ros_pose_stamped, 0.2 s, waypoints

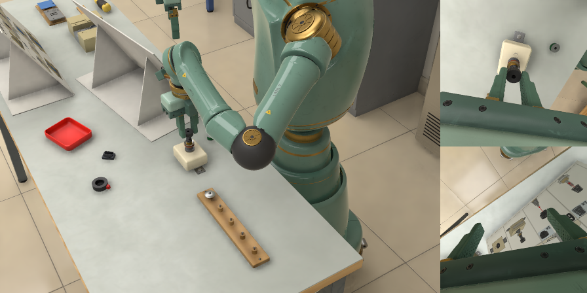R 360 -177 190, 0 0 -100, 0 100 0, 110. L 371 213 100, 0 -1 -100, -93 -37 0, 24. Base. Camera 450 1377 1032, -10 -75 -65, -99 16 -3
right_pose: {position: {x: 0.3602, y: -0.1770, z: 0.1897}, orientation: {x: 0.000, y: -1.000, z: 0.000, w: 0.000}}
right_gripper: {position: 0.1100}
left_pose: {position: {x: 0.3714, y: 0.2125, z: 0.1003}, orientation: {x: 0.826, y: -0.563, z: 0.003, w: 0.003}}
left_gripper: {position: 0.0236}
base: {forward: 0.0000, left: 0.0000, turn_left: 0.000}

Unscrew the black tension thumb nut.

right_pose: {position: {x: 0.3608, y: -0.1770, z: 0.1895}, orientation: {x: 0.000, y: -1.000, z: 0.000, w: 0.000}}
left_pose: {position: {x: 0.3717, y: 0.2124, z: 0.0997}, orientation: {x: 0.935, y: -0.355, z: -0.001, w: 0.003}}
left_gripper: {position: 0.0004}
